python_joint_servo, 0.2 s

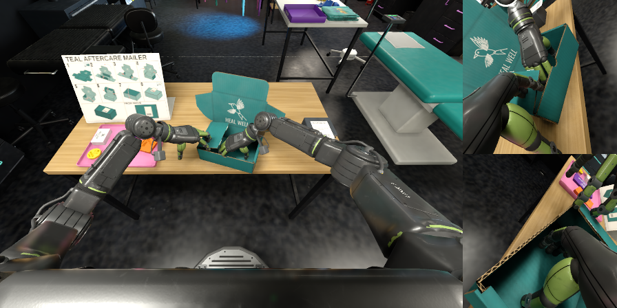R joints 59 18 -77 61 96 -57 -64, 513 -13 816, 1 1 -100, -4 100 1, 80, tips 14 -1 124, 20 94 125, 2 93 124, -12 95 122, -28 96 107. L joints 31 34 -30 98 66 -69 -36, 490 141 895, 11 -7 -99, -41 91 -10, 96, tips 15 14 123, 28 -98 126, -4 -110 118, -14 -106 121, -28 -106 101. Torso joints 472. Base. Head 0 54. Camera 91 2 1431, 58 0 -81, 0 -100 0
right.servo_j([1.038, 0.311, -1.341, 1.057, 1.684, -0.994, -1.113])
right.gripper.move(0.080)
right.move_thumb(0.014, -0.001, 0.124)
right.move_index(0.020, 0.094, 0.125)
right.move_middle(0.002, 0.093, 0.124)
right.move_ring(-0.012, 0.095, 0.122)
right.move_little(-0.028, 0.096, 0.107)
left.servo_j([0.533, 0.592, -0.530, 1.710, 1.152, -1.212, -0.636])
left.gripper.move(0.096)
left.move_thumb(0.015, 0.014, 0.123)
left.move_index(0.028, -0.098, 0.126)
left.move_middle(-0.004, -0.110, 0.118)
left.move_ring(-0.014, -0.106, 0.121)
left.move_little(-0.028, -0.106, 0.101)
torso.move(0.472)
base.move(0.000, 0.000, 0.000)
head.move(-0.001, 0.948)

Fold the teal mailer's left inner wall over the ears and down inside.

right.servo_j([1.035, 0.301, -1.349, 1.037, 1.683, -1.005, -1.122])
right.gripper.move(0.079)
right.move_thumb(0.015, 0.001, 0.124)
right.move_index(0.021, 0.093, 0.125)
right.move_middle(0.004, 0.094, 0.125)
left.servo_j([0.676, 0.520, -0.601, 1.463, 1.273, -1.337, -0.868])
left.move_thumb(0.015, 0.013, 0.123)
left.move_index(0.006, -0.122, 0.114)
left.move_middle(0.016, -0.095, 0.130)
left.move_ring(-0.013, -0.108, 0.121)
left.move_little(-0.028, -0.106, 0.102)
head.move(0.000, 0.948)
